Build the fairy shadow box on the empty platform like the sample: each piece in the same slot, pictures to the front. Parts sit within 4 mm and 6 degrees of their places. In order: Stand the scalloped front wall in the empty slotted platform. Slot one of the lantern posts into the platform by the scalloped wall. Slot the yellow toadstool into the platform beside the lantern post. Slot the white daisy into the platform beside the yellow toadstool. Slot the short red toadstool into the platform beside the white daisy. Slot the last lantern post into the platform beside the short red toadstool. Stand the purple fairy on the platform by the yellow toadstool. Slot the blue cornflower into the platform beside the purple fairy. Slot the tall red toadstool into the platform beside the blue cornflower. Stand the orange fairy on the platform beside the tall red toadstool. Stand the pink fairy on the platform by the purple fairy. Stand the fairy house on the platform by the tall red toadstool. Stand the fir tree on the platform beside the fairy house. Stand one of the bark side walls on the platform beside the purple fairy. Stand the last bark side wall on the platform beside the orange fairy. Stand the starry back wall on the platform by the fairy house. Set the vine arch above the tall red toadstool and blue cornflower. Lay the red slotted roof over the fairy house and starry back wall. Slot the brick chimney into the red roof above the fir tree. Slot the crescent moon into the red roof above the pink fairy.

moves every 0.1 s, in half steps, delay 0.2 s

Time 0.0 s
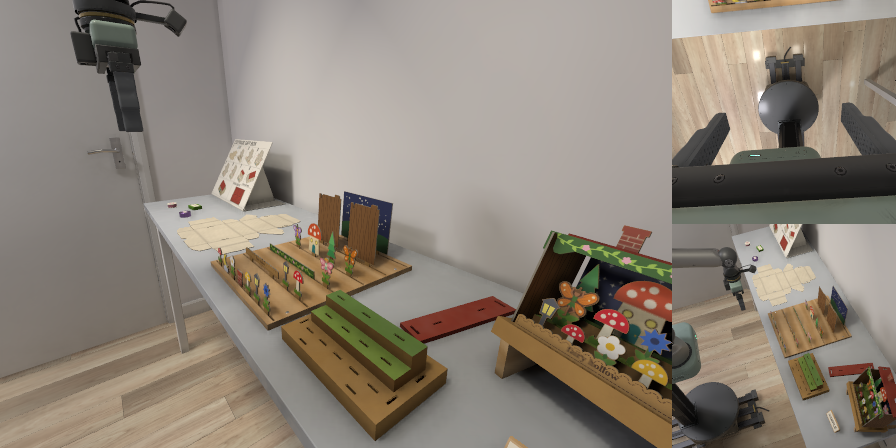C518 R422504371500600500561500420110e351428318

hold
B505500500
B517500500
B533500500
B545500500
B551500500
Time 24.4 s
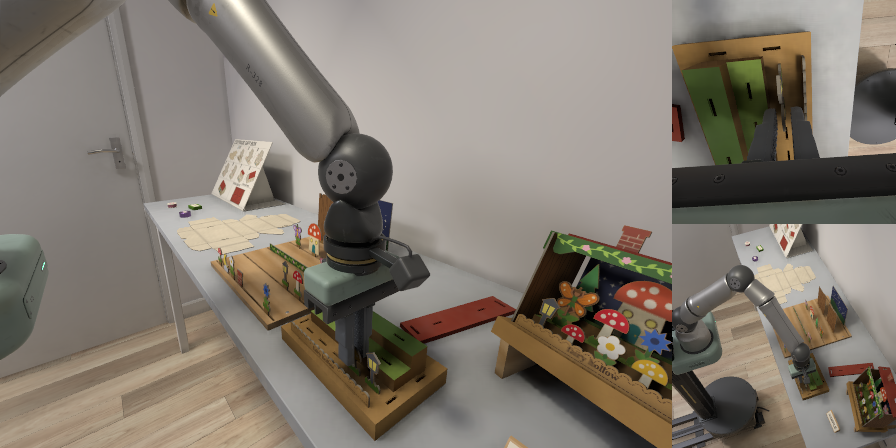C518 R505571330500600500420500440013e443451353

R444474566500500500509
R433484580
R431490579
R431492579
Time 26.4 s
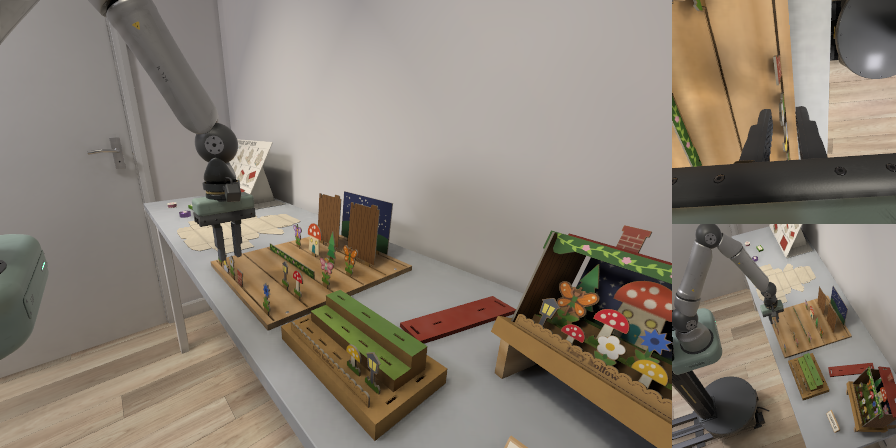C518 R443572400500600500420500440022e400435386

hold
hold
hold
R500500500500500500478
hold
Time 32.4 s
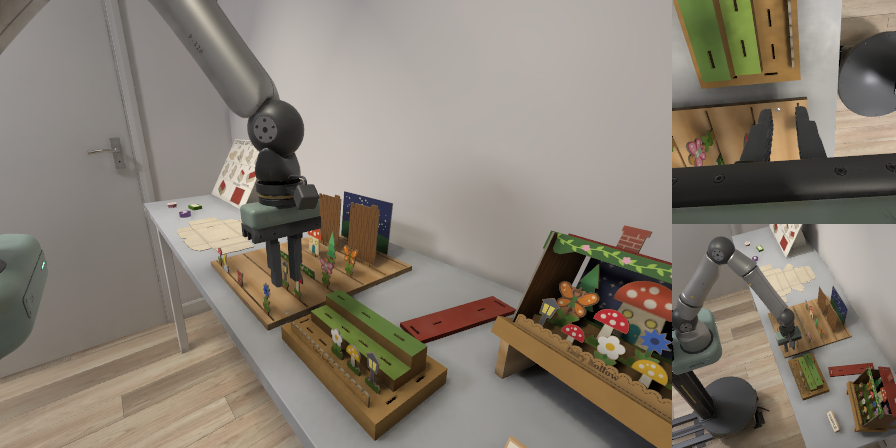C518 R476563365500600500420500440021e417435370

R431502579
R431502579
R431500579
R433500580
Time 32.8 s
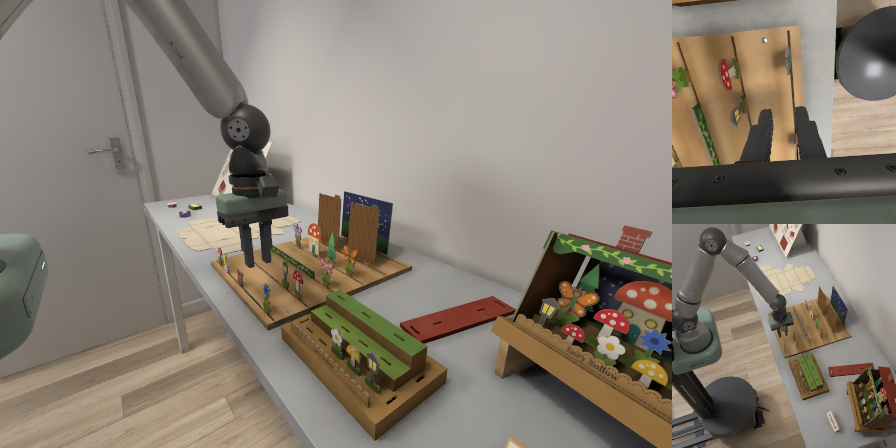C518 R460563382500600500420500440021e406432377

R433502580
R433502580
R431502579
R433504580
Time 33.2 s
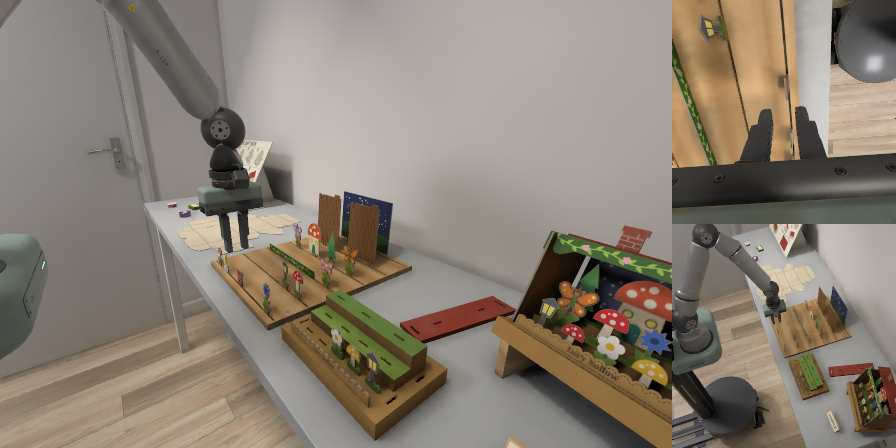C518 R445563400500600500420500440021e394431383

R437512573
R457532549
R478548524
R493546510
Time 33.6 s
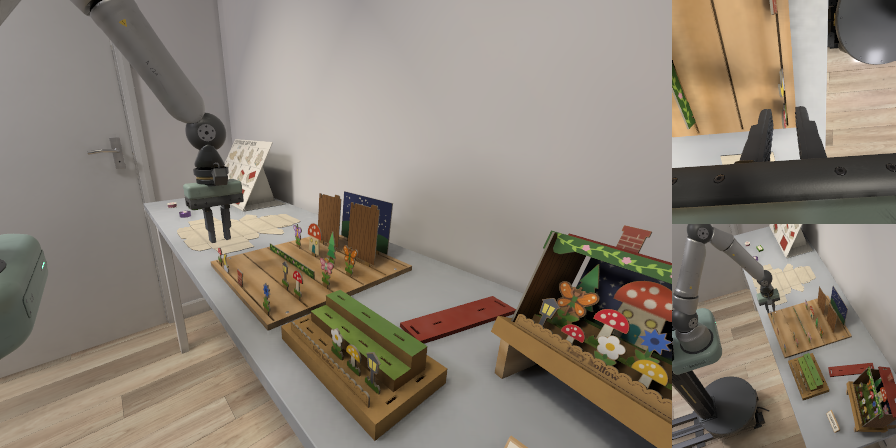C518 R432567415500600500420500440021e386434390

R499534504
R500518500
hold
hold
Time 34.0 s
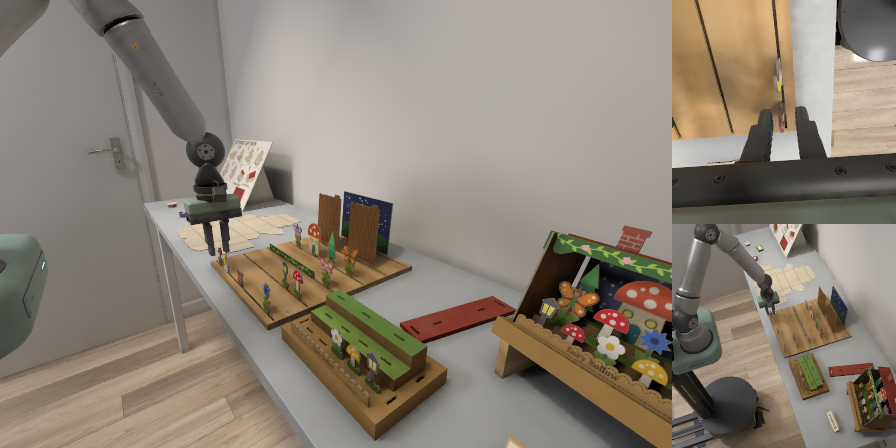C518 R431575417500600500420500440021e390438395

hold
R500500500500500500478
hold
hold
hold
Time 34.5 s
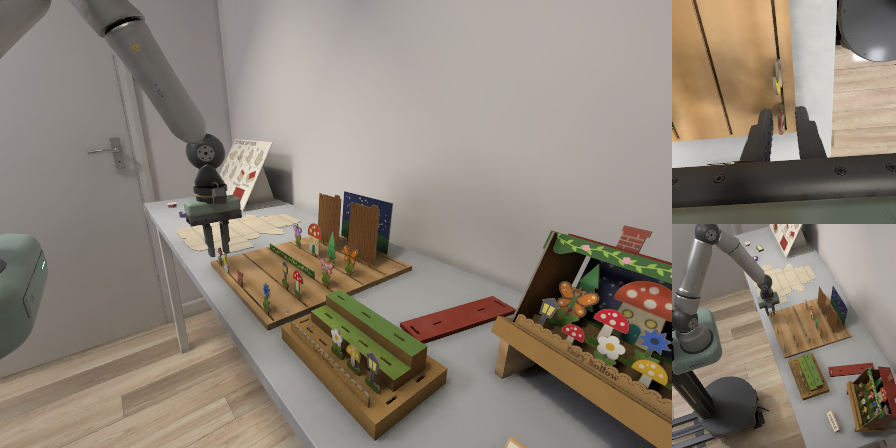C518 R431574417500600500420500440005e390438394

R500496500
R501476498
R504454495
R514434483
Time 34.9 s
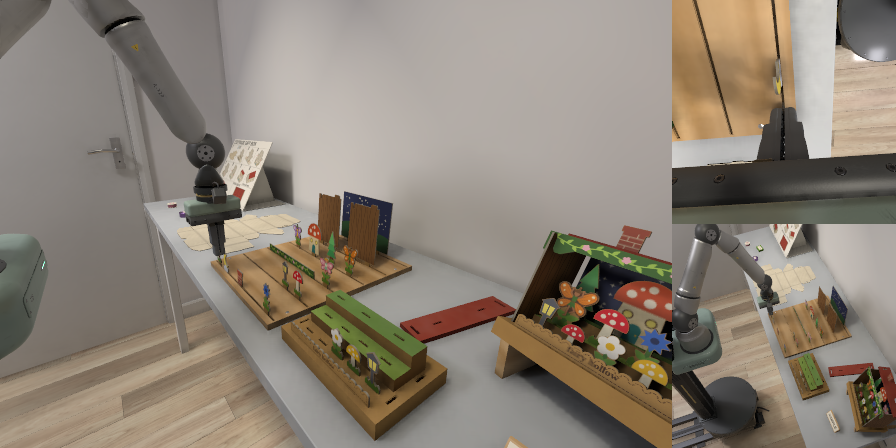C518 R431573417500600500420500440001e389437393

R529424467
R549438444
R562462429
R568484423
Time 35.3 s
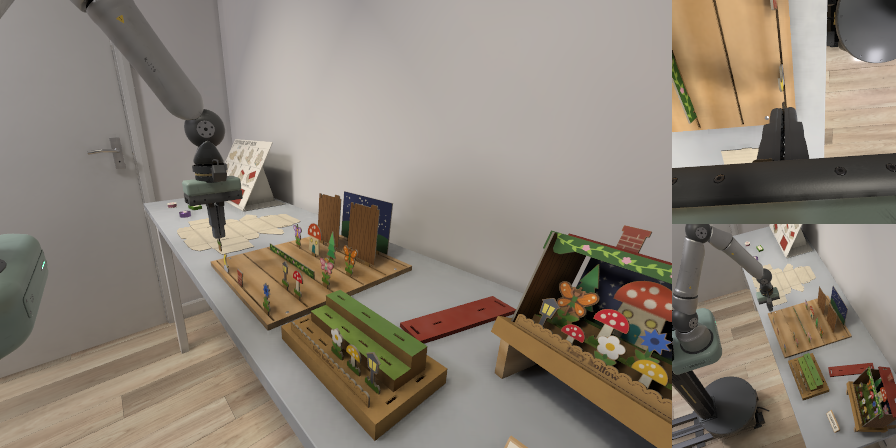C518 R436559411500600500420500440001e386429383

R569500419
R572508418
R571512420e554512488
R569512421e554514488
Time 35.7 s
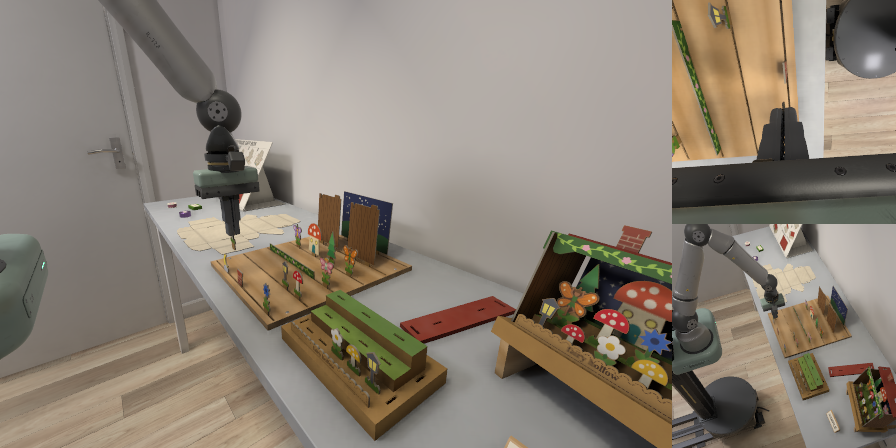C518 R451556393500600500420500440001e397428377

R569512419e558516483
R571512420e561518479
R571512420e560522477
R569512419e560524475
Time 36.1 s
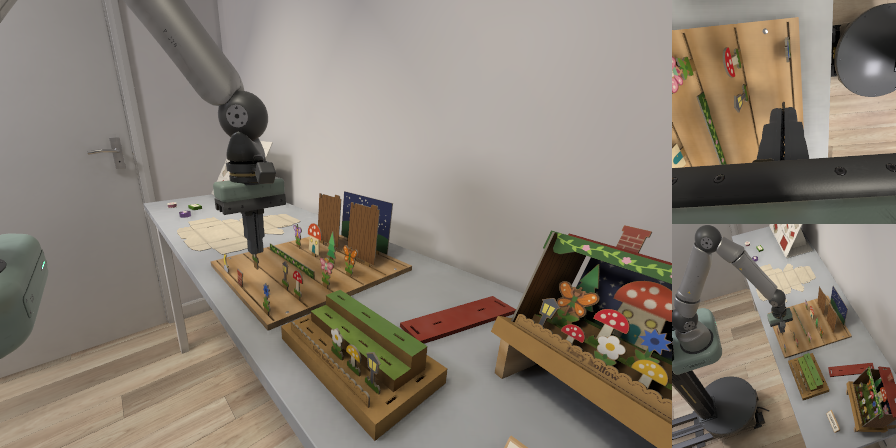C518 R467559375500600500420500440001e410432373

R569512419e561526473
R569512421e560528471
R568514423e558530470
R559516433e553530473
